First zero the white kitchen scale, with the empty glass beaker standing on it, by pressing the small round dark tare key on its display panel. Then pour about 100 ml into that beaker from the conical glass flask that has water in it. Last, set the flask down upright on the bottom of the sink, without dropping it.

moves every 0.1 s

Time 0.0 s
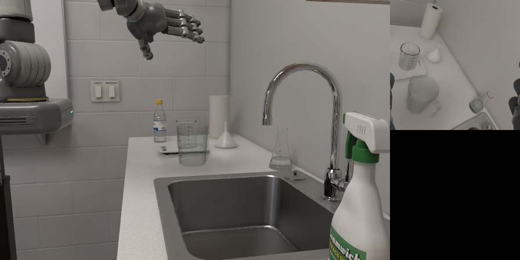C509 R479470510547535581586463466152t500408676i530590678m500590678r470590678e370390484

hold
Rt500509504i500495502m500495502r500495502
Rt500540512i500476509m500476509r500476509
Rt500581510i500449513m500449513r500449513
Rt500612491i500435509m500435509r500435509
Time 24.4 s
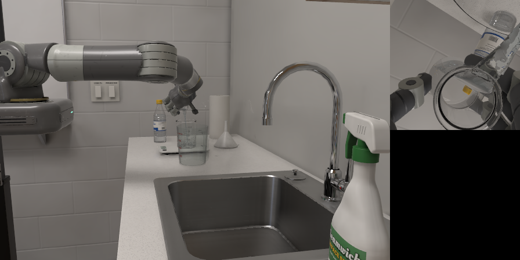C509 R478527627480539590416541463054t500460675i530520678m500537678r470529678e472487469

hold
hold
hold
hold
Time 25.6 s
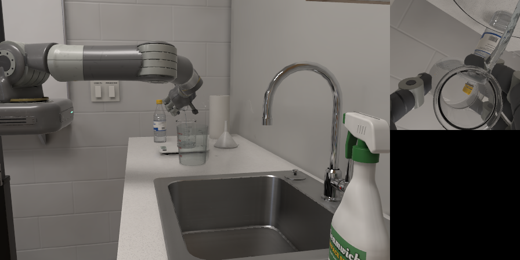C509 R478527627480539590416541463054t500460675i530520678m500537678r470529678e472487469

hold
R500500500499500499500e501502501
R499504502494500497500e501486509
R498508504487500494500e500459519
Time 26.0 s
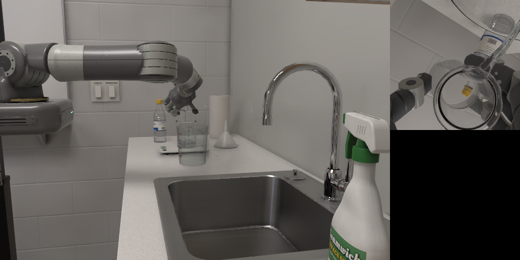C509 R478528628481543588417541462054t500460675i530520678m500537678r470529678e472485471

R497507504484500493500e497444527
R498504503484500493500e492441529
R500501502483500492500e489446533
R499501501483500491500
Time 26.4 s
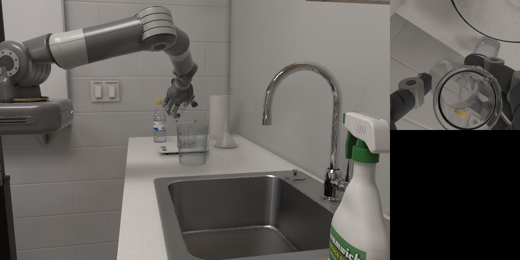C509 R477531629486565575422539451054t500460675i530520678m500537678r470529678e470462483

R496501500485500490500
R494501499488499489500
R493501499489499488500
R493501498488499488500
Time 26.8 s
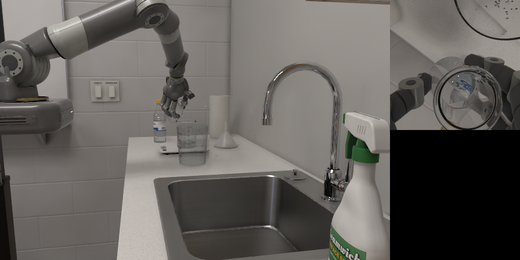C509 R475533628498580560429541443054t500460675i530520678m500537678r470529678e462444495

R493500498488499488500
R494500497489499488500
R496500497490499490500
R498500498493499493500
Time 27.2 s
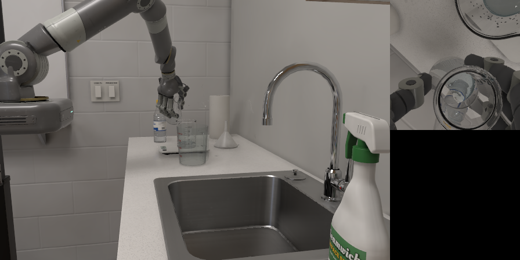C509 R473533627511588546437542435054t500460675i530520678m500537678r470529678e452432506

R499500499496499496500
hold
R500499499
hold
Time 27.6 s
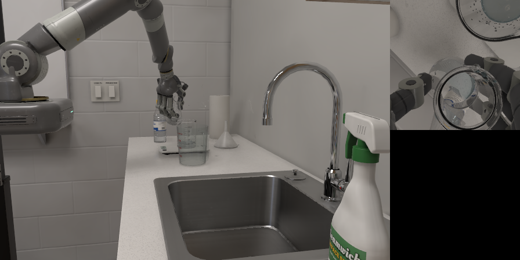C509 R473534627514589543439542432054t500460675i530520678m500537678r470529678e450430508

hold
hold
hold
hold
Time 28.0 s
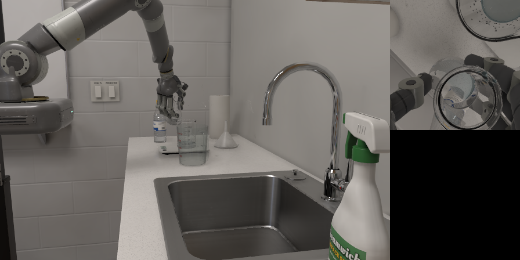C509 R473534627514589543439542432054t500460675i530520678m500537678r470529678e450431508

hold
hold
hold
hold
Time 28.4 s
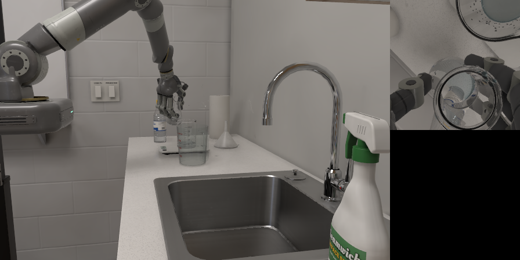C509 R473534627514589543439542432054t500460675i530520678m500537678r470529678e450431508

hold
hold
hold
hold
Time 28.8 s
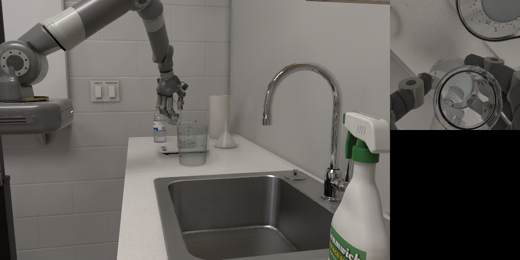C509 R473534627514589543439542432054t500460675i530520678m500537678r470529678e450431508

hold
hold
hold
hold
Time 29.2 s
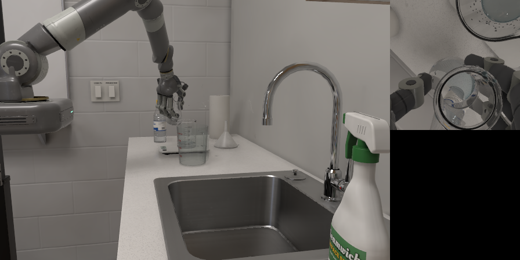C509 R473534627514589543439542433054t500460675i530520678m500537678r470529678e450431508

hold
hold
hold
hold
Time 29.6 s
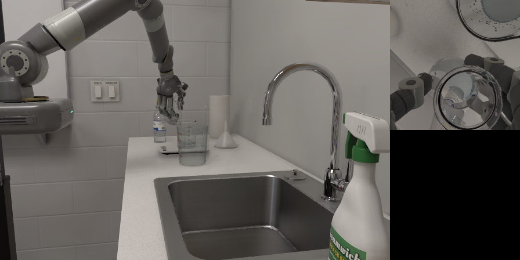C509 R473534627514589543439542432054t500460675i530520678m500537678r470529678e450431508

hold
hold
hold
hold
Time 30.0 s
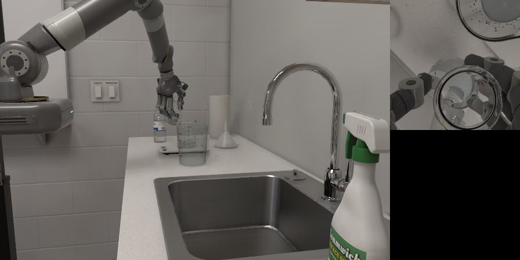C509 R473534627514589543439542432054t500460675i530520678m500537678r470529678e450431508

hold
hold
hold
hold
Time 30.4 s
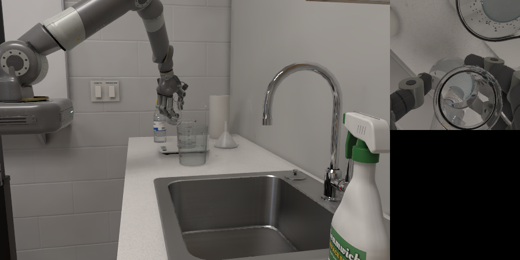C509 R473534627514589543439542432054t500460675i530520678m500537678r470529678e450431508

hold
hold
hold
hold
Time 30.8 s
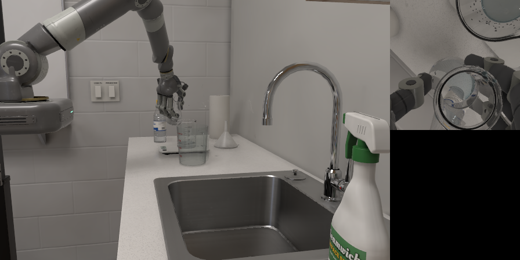C509 R473534627514589543439542432054t500460675i530520678m500537678r470529678e450431508

hold
hold
hold
hold
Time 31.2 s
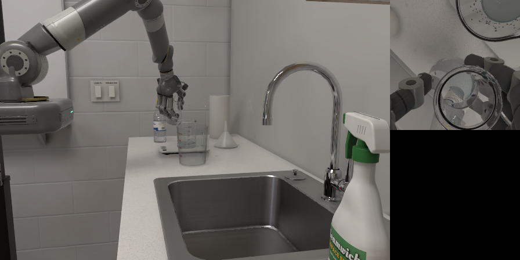C509 R473534627514589543439542432054t500460675i530520678m500537678r470529678e450431508

hold
hold
hold
hold
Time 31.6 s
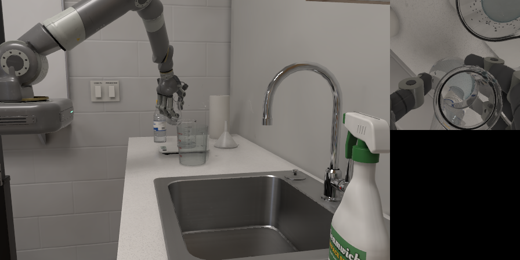C509 R473534627514589543439542432054t500460675i530520678m500537678r470529678e450431508

hold
hold
hold
hold
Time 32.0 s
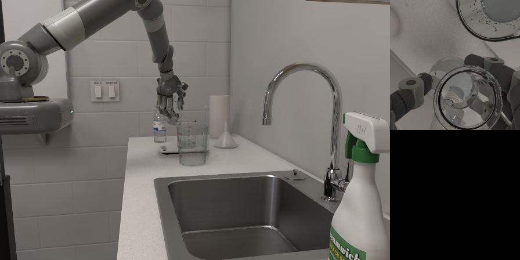C509 R473534627514589543439542432054t500460675i530520678m500537678r470529678e450431508

hold
hold
hold
hold
